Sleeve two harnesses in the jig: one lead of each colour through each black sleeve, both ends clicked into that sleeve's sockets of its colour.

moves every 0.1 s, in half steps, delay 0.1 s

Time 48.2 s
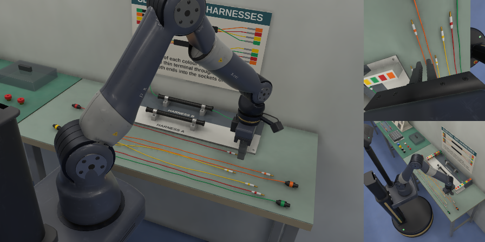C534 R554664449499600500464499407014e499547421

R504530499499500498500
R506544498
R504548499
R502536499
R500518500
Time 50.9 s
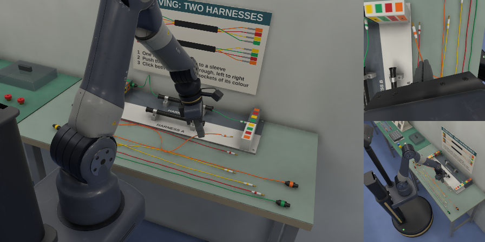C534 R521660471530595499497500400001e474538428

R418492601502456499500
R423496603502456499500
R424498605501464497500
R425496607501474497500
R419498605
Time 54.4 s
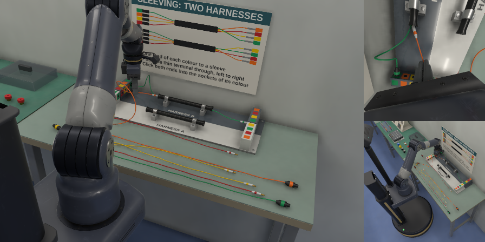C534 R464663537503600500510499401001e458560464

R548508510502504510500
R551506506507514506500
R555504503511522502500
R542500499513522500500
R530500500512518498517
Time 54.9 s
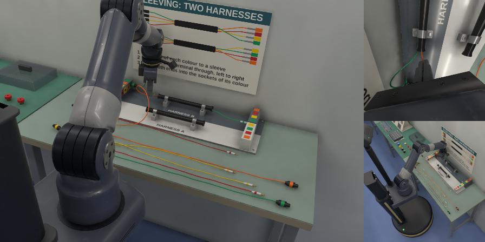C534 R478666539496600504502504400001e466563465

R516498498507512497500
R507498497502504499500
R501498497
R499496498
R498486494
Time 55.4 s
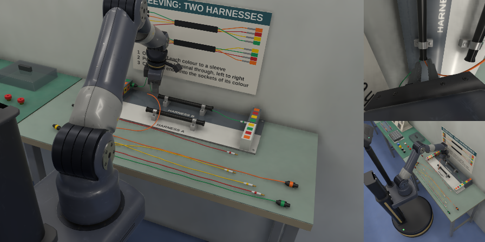C534 R482666539497600509493509401018e468561464

R492476490
R473464478500496500500
R450458468497490499500
R427464465492474496500
R415474472488460496500
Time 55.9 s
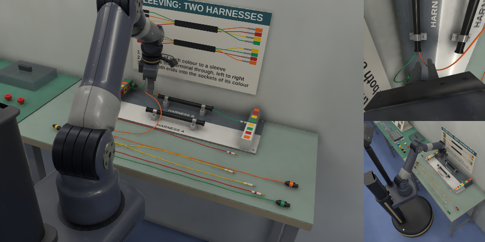C534 R476659535497600509497508400018e464556459

R427482480488460496500
R448486487490470497500
R474492493496484500500
hold
hold
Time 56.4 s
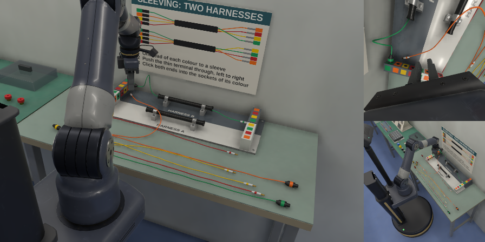C534 R460654530500600500526500403018e456553457

hold
hold
hold
hold
hold
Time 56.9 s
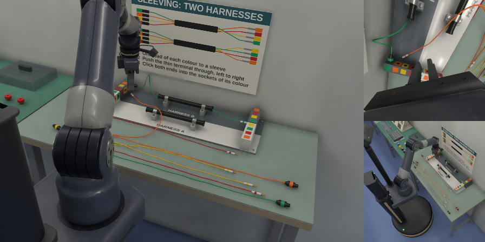C534 R460654530499600500526500403018e456553457

hold
hold
hold
hold
hold
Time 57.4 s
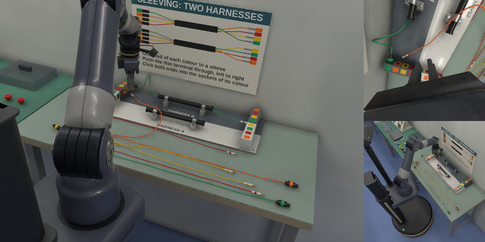C534 R460654530499600500526500403018e456553457

hold
hold
hold
hold
hold
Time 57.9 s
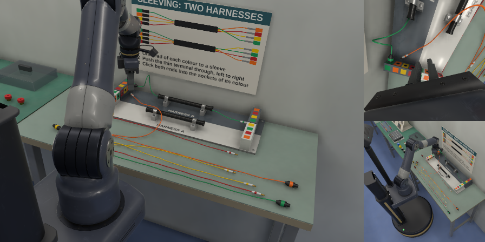C534 R460654530499600500526500403018e456553457

hold
hold
hold
hold
hold
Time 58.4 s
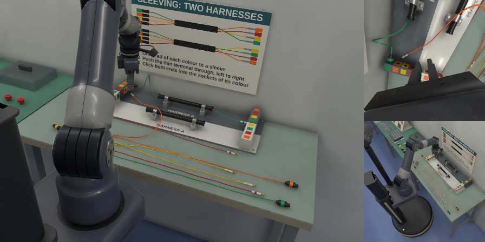C534 R460654530499600500526500403018e456553457

hold
hold
hold
R499500498500502500497
R502500499498510501500
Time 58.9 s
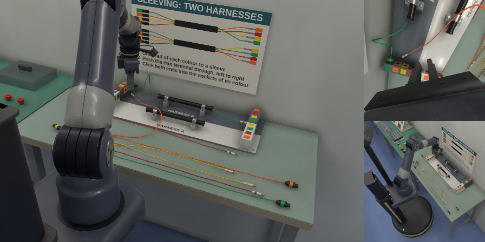C534 R460654530499600500526500403018e456553457

R506502498497520499500
R510506498497538497500
R513510500494554496500
R515512499492566495500
R515512499493570492500
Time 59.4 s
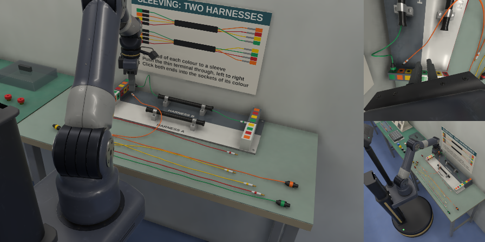C534 R461656531501600496498496400015e457555459

R517512500495570491500
R517514500495570491500
R516512498494568489500
R515514499496568489500
R514520497498564488500
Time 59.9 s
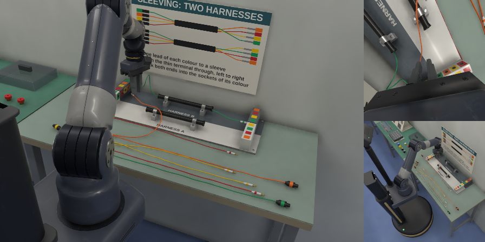C534 R466660531505599488437494423015e458560464

R514526497498554490500
R509534495498536494500
R506536493499518496500
R504526494
R502514495
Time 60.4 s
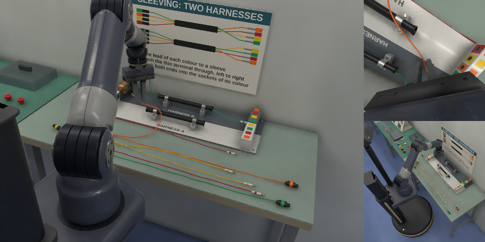C534 R468668531507598483411498455015e459565468

R500506496
R501500497500500500485
hold
hold
hold
hold
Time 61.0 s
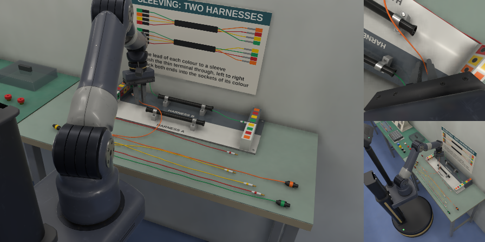C534 R469670530507598483410499456015e459566469

hold
hold
hold
hold
hold
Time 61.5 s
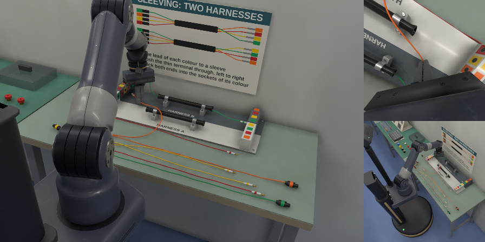C534 R469670530507598483410499455001e459566469

R501486497
R501472497
R500456494502504499500
R498444488502512499500
R493426481504522499500
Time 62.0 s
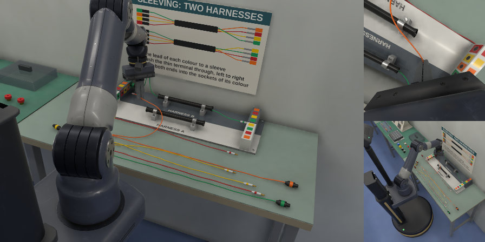C534 R469663530507598484409499458001e459563467

R492416473507534497500
R489416464509546497500
R485418454512558498500
R481422449512564498500
R482424447510568498500
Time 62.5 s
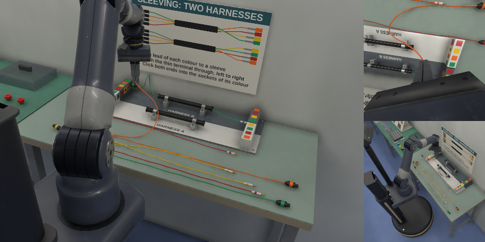C534 R465642521504599490400504498001e457549452

R483426449511570500500
R487430447511570502500
R495438442507568502500
R509446437505570502500
R522456434505570502500
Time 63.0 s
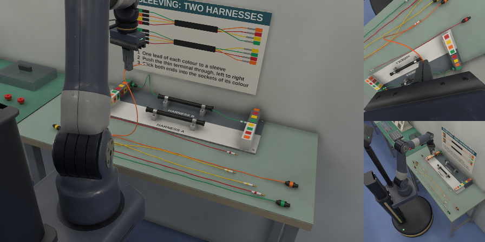C534 R462623506501600498420502560001e455537430

R534464430503570501500
R544474424500572500500
R552482423500570500500
R557484419500572500500
R557484419500570500500
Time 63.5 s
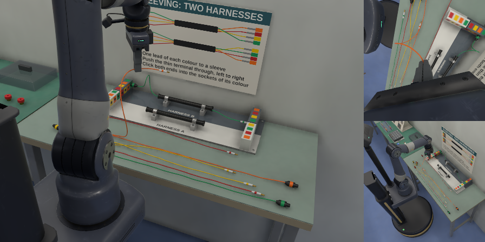C534 R473616486500600500476500597001e456531409

R559492425498562501500
R564502431498556501500
R571518437497546499500
R577534444499534498500
R581552455499518498500
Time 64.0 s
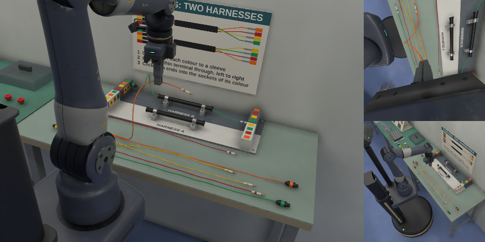C534 R491617467499600500528500596001e453530397

R586564462499508498500
R586572468
R586578468
R579580471
R571580474
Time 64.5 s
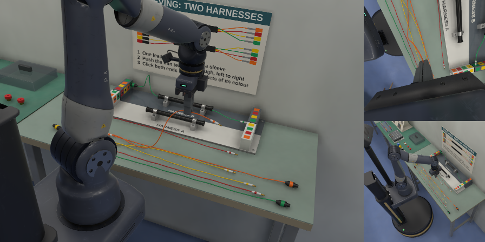C534 R513635457499600500535500594001e461531405

R561578480
R551580483
R540578487
R532572488499500498500
R526562490
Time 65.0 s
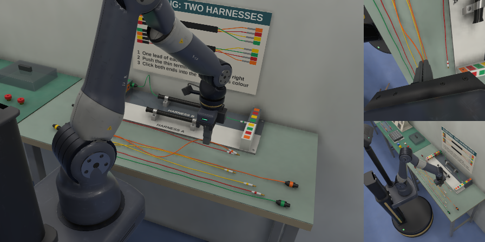C534 R527657452500600500534500594001e479536416

R521548492
R515534494
R507520495
R504508499
hold
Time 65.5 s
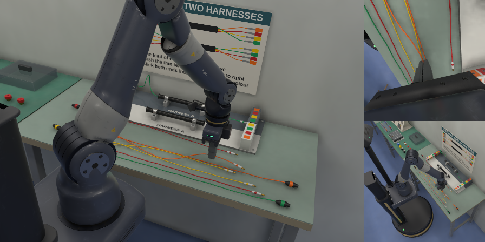C534 R532667451500600500534500594001e489541421

hold
hold
hold
R497500499
R496500500
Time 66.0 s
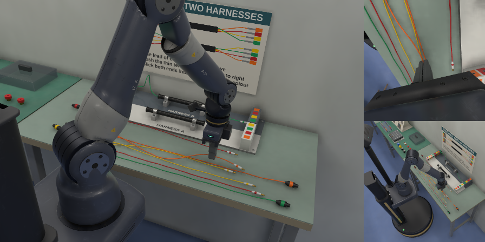C534 R532668451500600500534500594001e489542422

hold
hold
hold
hold
hold
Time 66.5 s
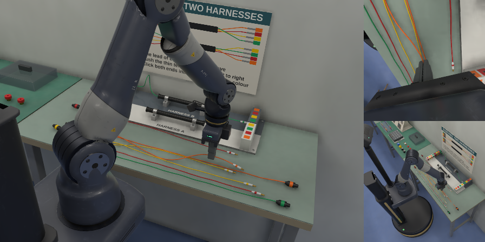C534 R531668451500600500534500594001e489541422

hold
hold
hold
hold
hold
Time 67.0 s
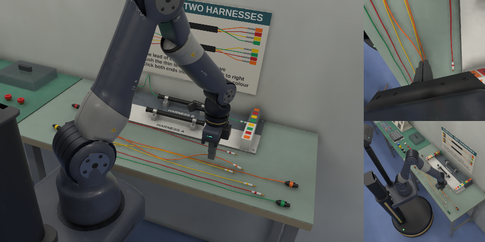C534 R531668451500600500534500594001e489541422

hold
hold
hold
hold
hold
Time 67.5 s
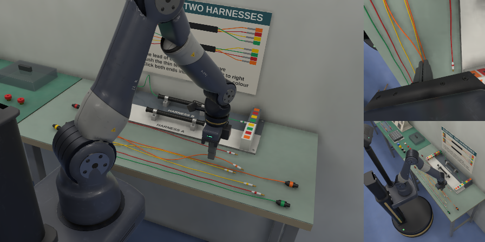C534 R531668451500600500534500594001e489541422

R496494501498498494500
R491490503496496489500
R476488509496492482500
R458486513494488479500
R435486520494484477500
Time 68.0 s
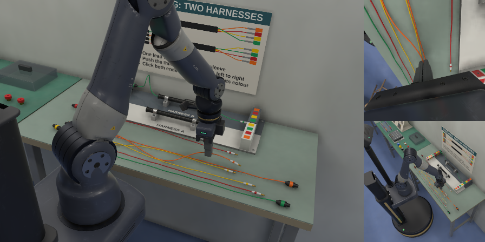C534 R528666452510599497530500595001e484540422

R418488531494480479500
R409488549496476482500
R411488565500474487500
R424484584502470493500
R441480601500468494500
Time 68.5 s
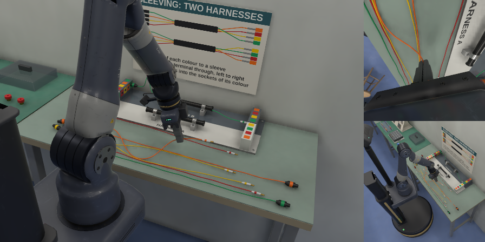C534 R505662465528596498508500600001e468536424

R452476618500466494500
R458474627500466494500
R455482619500470494500
R443490617502476495500
R432498609
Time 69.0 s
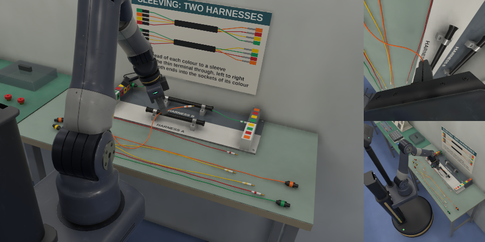C534 R492657497534594507479501598001e461539435

R421504604501498504500
R411508599500508513500
R411508593499518522500
R416510585497522527500
R425512573497520531500
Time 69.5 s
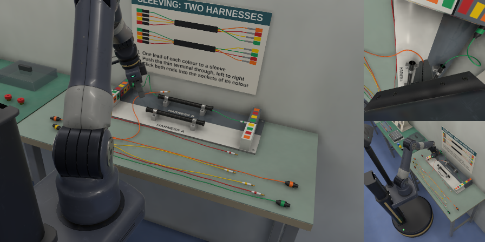C534 R469658525525597505485499599001e454549452

R445512553497514527500
R462510535498510522500
R478510517499504515500
R491508505500500511500
R499504498
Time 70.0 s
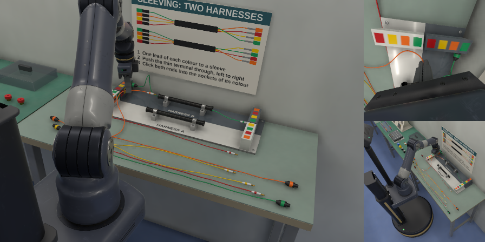C534 R457662536506600500494501600001e453559463

hold
hold
hold
hold
hold
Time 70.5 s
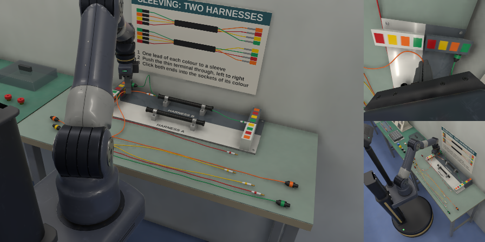C534 R457662536504600500494501600001e454559464

R503498497
hold
hold
hold
hold
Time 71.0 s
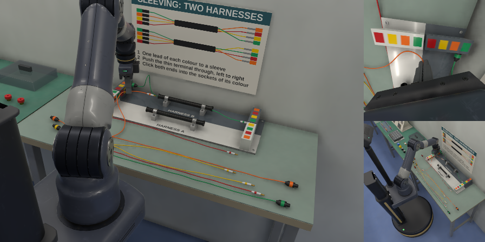C534 R457662536505600500494501600001e454559463

R506496498500498496500
R512496498500498494500
R521500499
R532504501500496500500
R539506502500494506500
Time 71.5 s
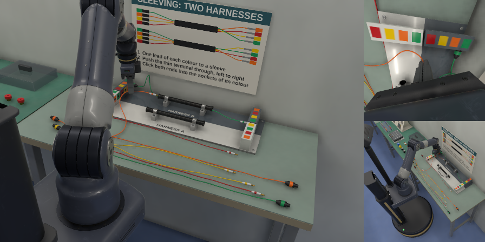C534 R461662536507600500493501600001e454559464

R542508504502494510500
R547510506506496511500
R550508509510500509500
R555506505515512505500
R552504502520522501500
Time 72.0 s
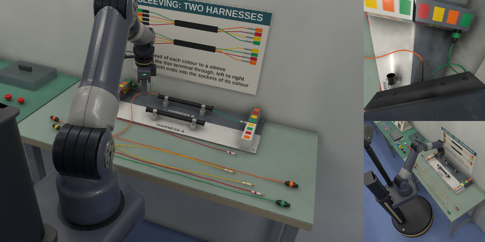C534 R473665538499600505491495599001e462561464

R545500500517522500500
R530498500509518501517
R516498498504510500500
hold
hold
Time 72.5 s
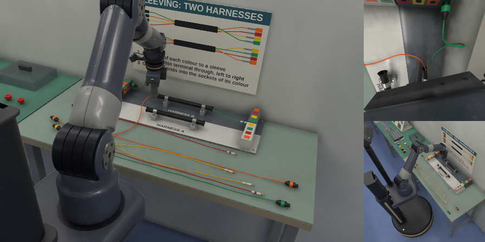C534 R482666539500599515506485599018e467559462

R501496497
R499484492
R499468485499498498500
R500458472495486498500
R503458463490470497500
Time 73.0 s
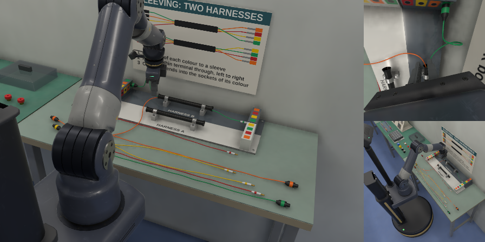C534 R481661537501599515504485599018e466557460

R508466469485450495500
R512478481481438494500
R510486488482442498500
R507490491487458499500
R504494494494478500500
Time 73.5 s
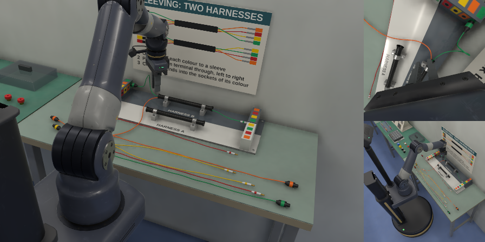C534 R483655531500600501458499591018e467555457

hold
hold
hold
R496502495500490500500
R492506490500478500500
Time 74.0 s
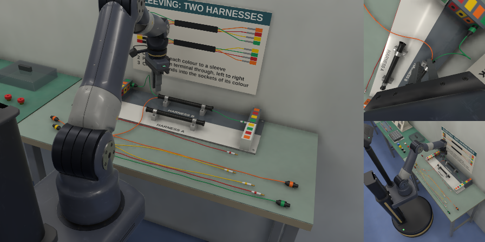C534 R484654531500600499452501588018e467556458

R486510484502462499500
R479514478502446499500
R476516475500436500500
R473518474500430500500
R473518474500430500500
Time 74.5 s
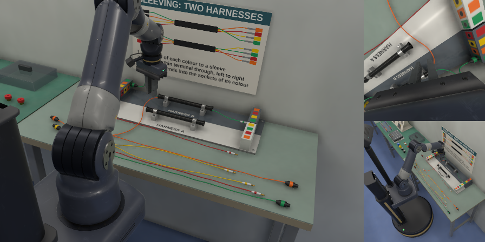C534 R479658526500600499417500556018e465554456

R474520476500432500500
R476526477500438500500
R482534479500450500500
R488544485500468500500
R495548491500482500500
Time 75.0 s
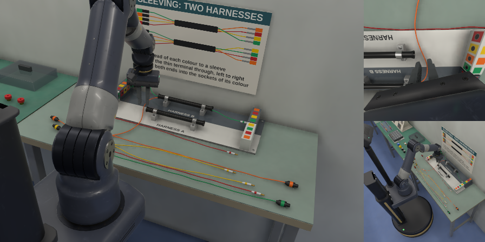C534 R472666520500600500400500504018e462553456

R499536496
R499520498
R499508498
R502502499502500499483
hold
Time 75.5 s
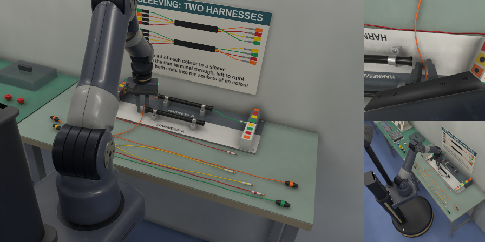C534 R472673520500600500400500499018e463556459

hold
hold
hold
hold
R496496501500512500500
R489488504498526501500
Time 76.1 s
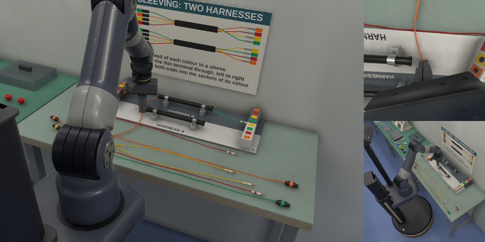C534 R471673520500600500400500499001e462556459

R479480512498544501500
R475478518498560501500
R472478523499572503500
R474482527499576503500
R476484528497574503500
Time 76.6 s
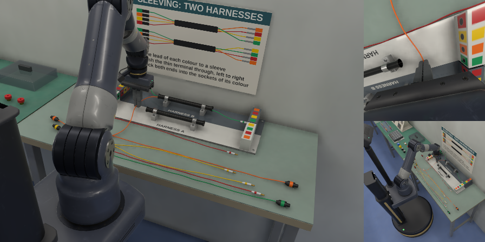C534 R466669524499600498410500544001e460556460

R480486531497574503500
R485490533499574503500
R492492535499572503500
R507496531499560503500
R527498526503548501500
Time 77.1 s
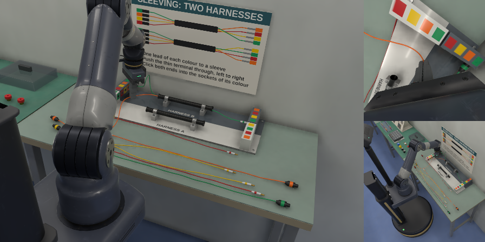C534 R461666533496600498459500591001e458560464

R547500519508534499500
R562500511512524498500
R569500506516526496500
R565500503519530495500
R549500499516526496500
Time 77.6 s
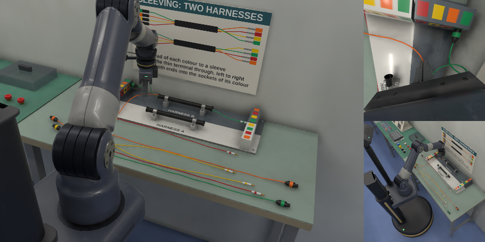C534 R474666539497600507492493599001e464561464

R529500498510518498517
R515498499
hold
hold
hold
